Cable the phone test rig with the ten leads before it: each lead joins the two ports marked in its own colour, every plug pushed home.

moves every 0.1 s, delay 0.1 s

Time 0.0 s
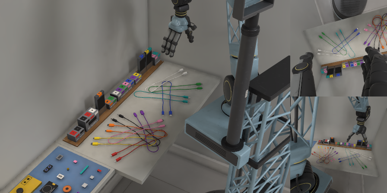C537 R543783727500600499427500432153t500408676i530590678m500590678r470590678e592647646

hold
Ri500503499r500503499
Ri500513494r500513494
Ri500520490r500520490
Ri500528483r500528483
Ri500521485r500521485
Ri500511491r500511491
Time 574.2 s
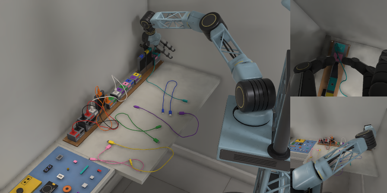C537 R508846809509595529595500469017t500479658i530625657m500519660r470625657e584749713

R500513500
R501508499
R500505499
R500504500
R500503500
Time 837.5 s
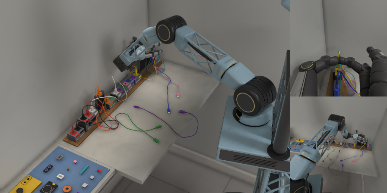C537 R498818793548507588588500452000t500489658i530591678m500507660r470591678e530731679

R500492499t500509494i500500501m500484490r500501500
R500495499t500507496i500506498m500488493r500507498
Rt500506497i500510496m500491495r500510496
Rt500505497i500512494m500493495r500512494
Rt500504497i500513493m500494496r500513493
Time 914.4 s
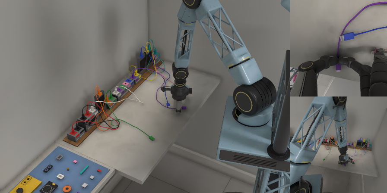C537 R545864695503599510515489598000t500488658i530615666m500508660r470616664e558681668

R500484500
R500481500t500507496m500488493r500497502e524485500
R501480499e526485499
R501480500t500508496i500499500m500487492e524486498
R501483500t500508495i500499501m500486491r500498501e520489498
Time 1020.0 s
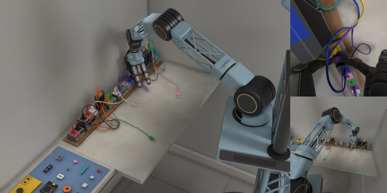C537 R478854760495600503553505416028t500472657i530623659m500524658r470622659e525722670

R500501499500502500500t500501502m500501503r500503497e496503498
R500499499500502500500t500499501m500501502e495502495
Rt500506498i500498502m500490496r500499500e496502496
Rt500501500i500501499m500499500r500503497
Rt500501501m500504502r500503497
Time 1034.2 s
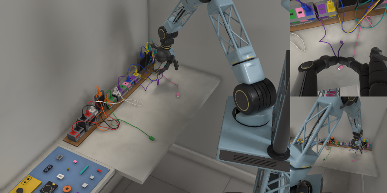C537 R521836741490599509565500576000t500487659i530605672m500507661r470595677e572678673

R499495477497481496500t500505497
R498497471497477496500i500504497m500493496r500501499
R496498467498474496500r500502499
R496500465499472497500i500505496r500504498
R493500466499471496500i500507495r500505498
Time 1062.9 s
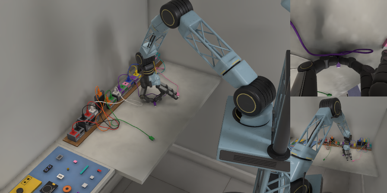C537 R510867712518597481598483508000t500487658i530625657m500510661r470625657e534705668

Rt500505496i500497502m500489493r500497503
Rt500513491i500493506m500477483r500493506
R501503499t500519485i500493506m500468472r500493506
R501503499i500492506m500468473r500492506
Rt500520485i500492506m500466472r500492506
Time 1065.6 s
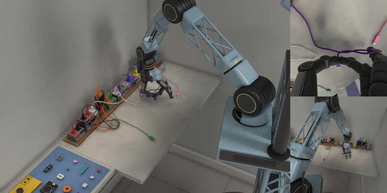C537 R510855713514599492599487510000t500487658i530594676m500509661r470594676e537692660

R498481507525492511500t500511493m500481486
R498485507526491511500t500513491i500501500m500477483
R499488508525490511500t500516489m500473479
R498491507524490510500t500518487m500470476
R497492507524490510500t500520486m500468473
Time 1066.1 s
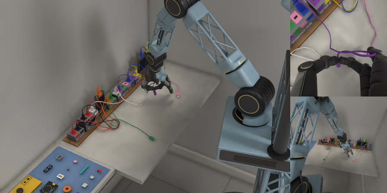C537 R509847718492593535597499523000t500487658i530595676m500509661r470595676e537680643

R497493507524490510500t500521485m500467471e475508472
R498494508523490510500e473515478
R498494509522489510500m500466471
R498495509522489510500
R497496510522489511500t500519487m500470477
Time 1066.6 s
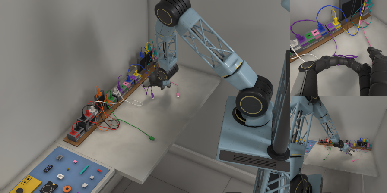C537 R507843723467570563590504543000t500490656i530595676m500506658r470595676e526687635

R497497510522489511500e472540508
R497497511522489511500e472546512
R496497512522488511500m500470476e474552518
R496497513522488512500e477558524
R495498515522487513500e480563528
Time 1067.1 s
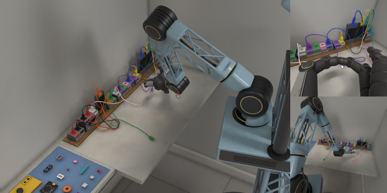C537 R504840729443535574579500561000t500490656i530595676m500506659r470595676e513709642

R492499518522487514500t500517488i500494502m500473479r500495502e485568531
R490499520522487514500t500513491i500491504m500478484r500491503
R489500519516490510500t500509493i500491503m500483488r500491503
R489502516509494506500t500506495i500491503m500489492r500491503
R493501510504497503500t500502498i500491503m500495496r500491503
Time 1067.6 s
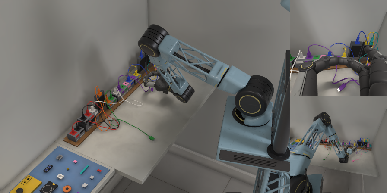C537 R498838738426502567567493574000t500489656i530585680m500506659r470585680e509734654

Rt500498500i500492502m500501500r500492502
R500500501501500501500t500497500i500508497m500502500r500508497
Ri500519493r500519493
Ri500523491r500523491
R500500500t500507496i500519491m500489493r500519491
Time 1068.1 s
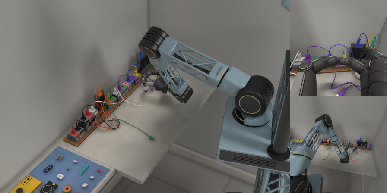C537 R498838739425500566566493575000t500486656i530596676m500508659r470596676e509736655

Rt500515491i500510495m500477484r500510495
Rt500518488i500498501m500474480r500498501
Rt500513492i500491504m500480486r500492504
Rt500508495i500491504m500486491r500491504
R500499499t500506496i500493503m500489493r500493503
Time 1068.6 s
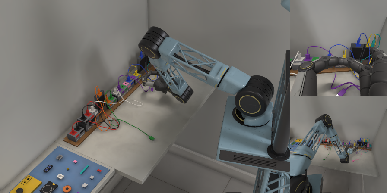C537 R498838739425500566566493575000t500489655i530598675m500505657r470598674e509736655

R499492495497502499500t500501498i500503499m500496496r500503499
R497484491493503499500t500491501i500514492m500509501r500518490e500469484
R492482488487506498500t500484502i500524485m500519503r500521487e499456471
R487487487482508497500t500485503m500519504r500522484e503446467
R485489487479510497500t500491502i500512491m500512503r500513490e512439469
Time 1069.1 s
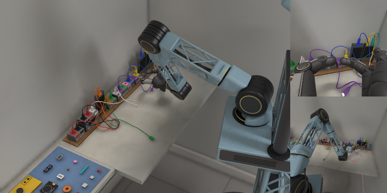C537 R495833735431513571572504570021t500476657i530616663m500521659r470617663e510720646

R485491488477511496500t500497501i500508494m500504501r500508494e520437473
R484493488476511495500t500501500m500499500e524439474
R482494488476510495500
R482495489476510495500t500502501m500498500
R483496490476511495500t500502501m500498500
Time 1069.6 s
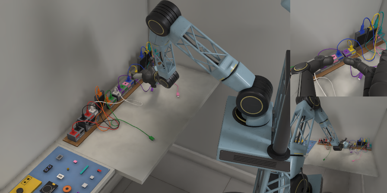C537 R487831729447547570584524548026t500474657i530625657m500523660r470625657e522691635

R483496491476511494500
R482498490476510493500t500502500
R482498491476509493500m500499500
R482500492477509492500m500499500
R481500493477509492500m500499500
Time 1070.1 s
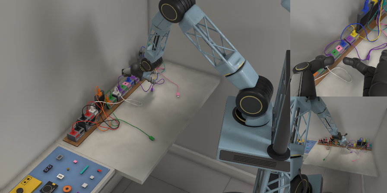C537 R478830724465577553594528520022t500477658i530625657m500521660r470625657e533678634

R479502492477509492500t500501500m500499500
R479503494478509491500m500499500
R478505494478508490500
R475508494478508489500e489526525
R472512497479508489500
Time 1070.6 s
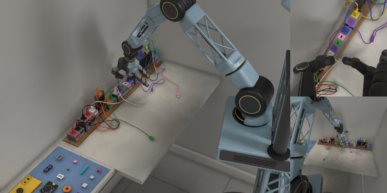C537 R466832719487597522599515495020t500477658i530625657m500520660r470625657e532684642

R470517499481507489500
R473519499486504492500
R482518501
R492510502
R498504501500500501500
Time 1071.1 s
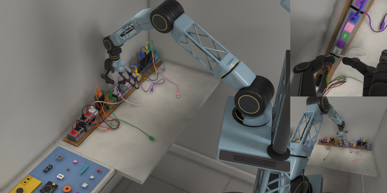C537 R455840718499600504599501486020t500477658i530625657m500520660r470625657e523701651

hold
hold
R500500500
hold
hold
R498504501
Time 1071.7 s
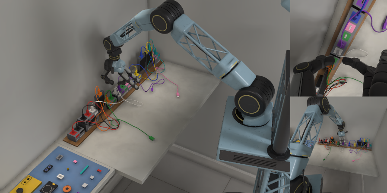C537 R455841718499600504599502486020t500477658i530625657m500520660r470625657e523701651

R497508501500500499500
R497513501
R498515501
R500516501
R500516500
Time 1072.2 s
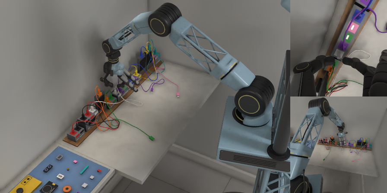C537 R454847719500600504599501486020t500477658i530625657m500520660r470625657e520706652

R500514499
R499512498
R500510498
R499507498
R500502498
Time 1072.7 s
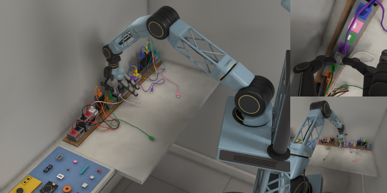C537 R454853718500600504599501486020t500477658i530625657m500520660r470625657e519710653

hold
hold
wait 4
Rt500503500m500496500
Rt500505500m500495500
Rm500495500
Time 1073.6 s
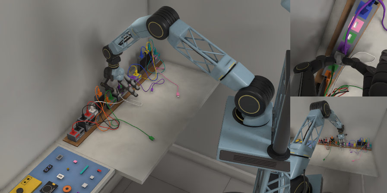C537 R454853718499600504599501486015t500479658i530625657m500518660r470625657e519710653

Rt500504500m500495500
Rt500504500m500495500
Rm500500499
Rt500503498m500492496r500499501
Rt500511492i500496503m500479487r500496503
Rt500518487i500493506m500469478r500493506
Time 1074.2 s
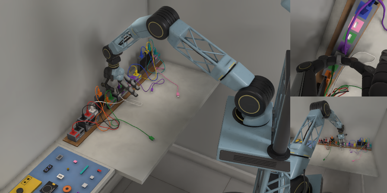C537 R454853718499600504599501486007t500484658i530623658m500514660r470623658e519710653

Rt500520486i500493506m500467475r500492506
Ri500492506m500467476r500492506
Rt500519488i500492506r500492506
Ri500492506r500492505
Ri500492505r500492505
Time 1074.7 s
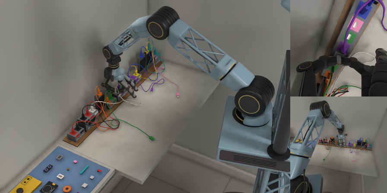C537 R454853718500600504599501486005t500485657i530612667m500514660r470611668e519710653

Ri500493505r500492505
R499500500r500492505
R499502500i500496502r500492505
R499503500i500501499r500494503
R498505500
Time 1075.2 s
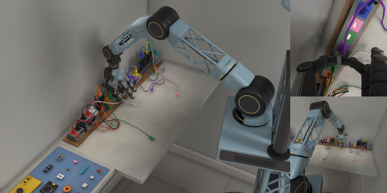C537 R454853718500600504599501486006t500485657i530604673m500514660r470599675e519710653

R498507501i500498501
R499508500r500498501
R499509500
hold
Ri500498501r500498500
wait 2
Ri500498501
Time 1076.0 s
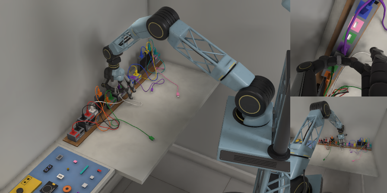C537 R454854718499600504599501486006t500485656i530600674m500514659r470594676e518710653

hold
hold
R499510500
R499511500
R499513500
R499514500
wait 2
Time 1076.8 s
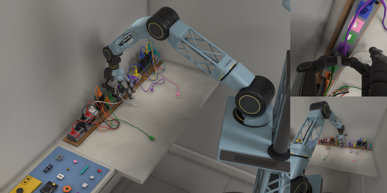C537 R454854718499600504599501486006t500486656i530600675m500515659r470594676e518711653

R499513500
hold
hold
hold
hold
R499515500
R499516500
R499516500
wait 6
R500512500
R500509500
R499506500
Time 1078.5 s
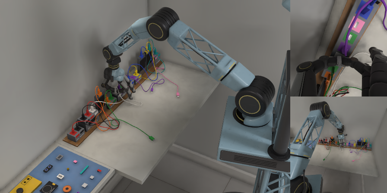C537 R454854718499600504599501486006t500486655i530600675m500515659r470594676e518711653

R499503499
R499501499
R499500500
R499500500
R499500500
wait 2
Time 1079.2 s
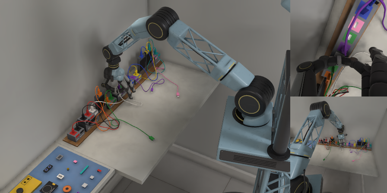C537 R454854718500600504599501486006t500486656i530600675m500514660r470594676e518710653

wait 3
Rt500516490i500501499m500469478r500503499
R499500500t500507496i500511493m500482489r500515493
Rt500496501i500520486m500499498r500518490
Rt500492502i500521485m500506500r500521487
Rt500492502r500516489
Rt500493502i500508494m500506501r500512490
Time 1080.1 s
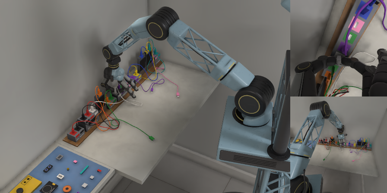C537 R454854718499600504599501486016t500480657i530621660m500518660r470619662e518710653

Rt500497500i500504497m500503500
Rm500501500
R501498501t500501500m500499500
R501493502
R501488502e506493503
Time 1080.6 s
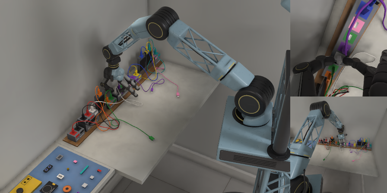C537 R454853718499600504599501486020t500477658i530625657m500521660r470625657e519710653

R500485502e506491502
R501482503e506490500
R501478503e506489498
R501476503e506488497
R501474502
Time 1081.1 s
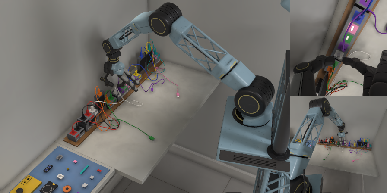C537 R454843720499600504599501486020t500478658i530625657m500520660r470625657e522704652

R500480500
hold
R500499500
hold
hold
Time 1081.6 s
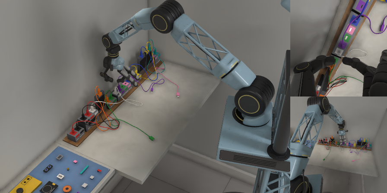C537 R454838720499600504599501486020t500478658i530625657m500520660r470625657e523701651

hold
R500500500
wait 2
R511499495
R524498492t500504498i500498502m500492497r500497503
R542497494t500501500i500499500m500498500r500500501
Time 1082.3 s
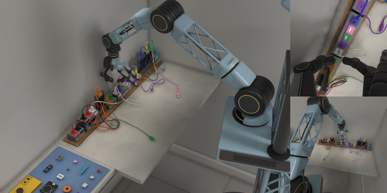C537 R457838719500600504599501486019t500478658i530625657m500520660r470625657e525698650

R557500499t500503499m500495498r500499501
R563504509499500499500t500509496i500497502m500487494r500495504
R563506517498499498500t500500499i500504497m500499500r500501499
R559511524496498495500t500499501i500505496m500505503e522499527
R556517527495498493500i500505496r500505496
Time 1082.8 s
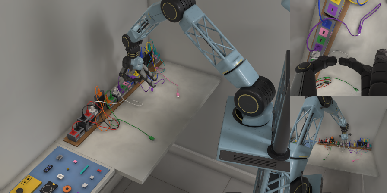C537 R486839723501600502599500487005t500483656i530619662m500511657r470619662e538688656

R546526528495498494500i500504496r500505496
R535533524495498495500
R520530516i500502498r500502498
R507522508i500505496
R500510502
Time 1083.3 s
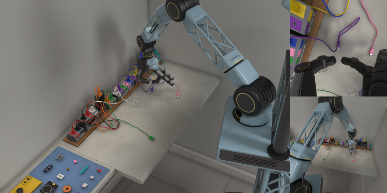C537 R505852734509599495599491491014t500481657i530621660m500517660r470625657e540699669

R500504500i500503497
hold
hold
hold
hold
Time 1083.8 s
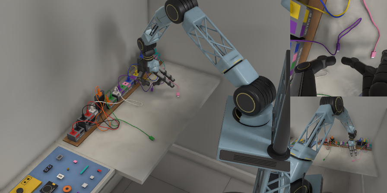C537 R505854734509599495599491490014t500481658i530625656m500517660r470625657e539700669

hold
R494498507m500499499
R489497514t500504499i500497503m500493497r500497502
R487501517t500501500i500500501m500499500r500500499
R489506515t500501500m500499500r500501499
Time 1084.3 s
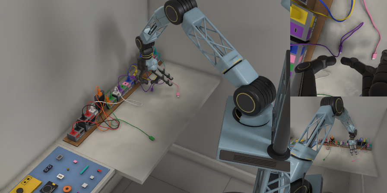C537 R502854739509599495599491490008t500482657i530624657m500514659r470622658e538703671

R491511511t500508496i500498502m500489494r500498502
R495513506t500500501i500501499m500500501r500501500
R500514502t500501500i500501499m500499500
R505512499t500507497i500499501m500490496r500496503
R511509496t500500501i500502498m500502502r500500499
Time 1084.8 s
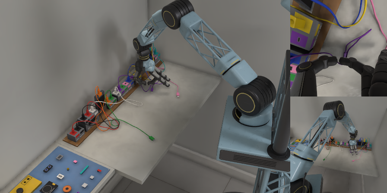C537 R500860742509599495599490490000t500486656i530623659m500509657r470623658e536709674

R516506494r500501499e507494502
R520505493e509492503
R521506493e508493502
R517506494e506496502
R513504496t500498500m500502500e504497501
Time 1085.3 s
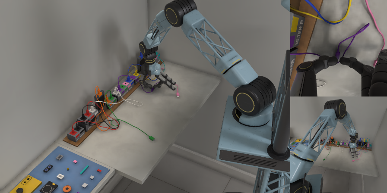C537 R509864739509600495599491490005t500485658i530623659m500513660r470624657e540706675

R507497498t500497500m500503500e503495499
R501490500t500498500m500501500e502493497
R495484501t500497500m500503500e501492495
R491483503e499494495
R489485504t500498500e498496495
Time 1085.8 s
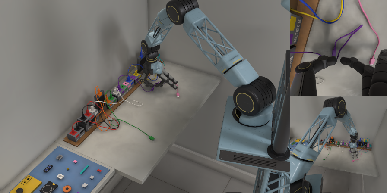C537 R510859739509600496599491490011t500482658i530623659m500516660r470624657e541704674

R490489503e498499497
R493494502e499500499
Re499500500
hold
hold
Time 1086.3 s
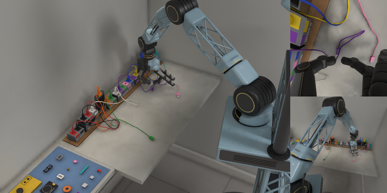C537 R506856740509599495599491490013t500481658i530623659m500517660r470624657e540703673

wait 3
R502498504499503499500t500497500m500503500
R505498509498505498500t500498500m500502500
R507500512497506498500t500495500m500504500
R508502513496506498500t500499501m500501500
R506504511497506498500t500496501m500504500
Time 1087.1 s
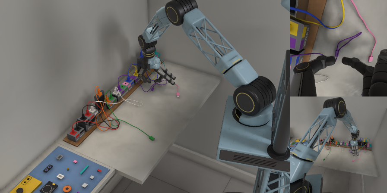C537 R508855743511599492598488484019t500478657i530623659m500520660r470624657e540707676

R504506508498504499500t500496500m500504500
R502510503t500496500m500504500
R501513501t500499500m500501500
R499514500t500499500m500501500
R499514500t500502500i500502498m500498500
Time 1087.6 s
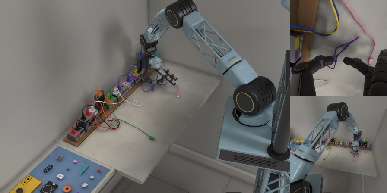C537 R510860746512599488597486480027t500474658i530623659m500524660r470624657e540712679

R499512500t500503500m500497499
R498510500t500507498i500499501m500491496r500495504
R497507501t500502500i500503498m500498500r500500499
R497507500t500501499m500498499r500501500
R498506500t500507497i500499500m500489495r500498502
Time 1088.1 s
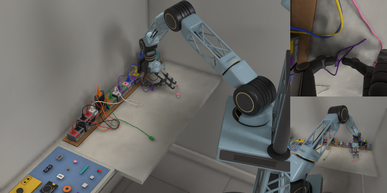C537 R509866746512599488597486480017t500478657i530622659m500519659r470622659e538716680

R499505500t500501501i500502498m500499501r500502499
Rt500502500i500502498m500497500r500501500
Rt500509496i500501499m500488495r500496504
Rt500499502i500505496m500503502r500501499
hold
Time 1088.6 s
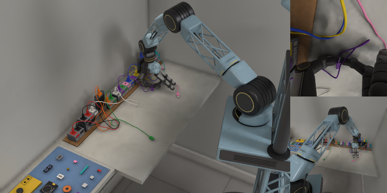C537 R508867746512599488597486480001t500485655i530620661m500508655r470622660e538717680

Rt500495503i500505496r500503497
Ri500504497
Ri500502498
Rt500498501
Rt500497501
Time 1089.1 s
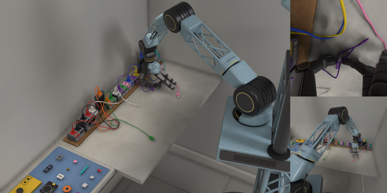C537 R508867746512599488597486480013t500482657i530624658m500517660r470624657e538717680

Ri500502498
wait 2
R499501499t500500501i500502498m500499500
Rt500504501m500495500
R500501499
Rt500504500m500495500
